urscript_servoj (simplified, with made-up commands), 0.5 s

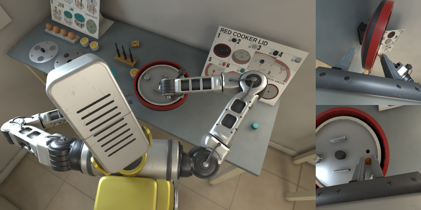R joints 109 36 -110 127 -111 85 113, 420 -140 144, 47 -17 -87, -34 -94 0, 16. L joints 45 68 -77 127 -129 5 98, 396 83 98, 48 -83 -30, 15 -26 96, 66. Torso joints 431. Base. Camera -82 -108 957, 46 5 -89, 6 -100 -3
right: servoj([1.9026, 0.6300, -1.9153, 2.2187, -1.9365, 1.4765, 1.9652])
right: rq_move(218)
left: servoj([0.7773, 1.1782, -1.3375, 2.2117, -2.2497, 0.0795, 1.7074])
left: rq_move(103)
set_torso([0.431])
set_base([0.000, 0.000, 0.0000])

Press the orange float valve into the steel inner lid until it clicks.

right: rq_move(255)
left: servoj([0.7086, 0.9631, -1.2350, 2.0989, -2.3464, 0.2004, 1.7492])
set_base([0.000, 0.000, 0.0001])
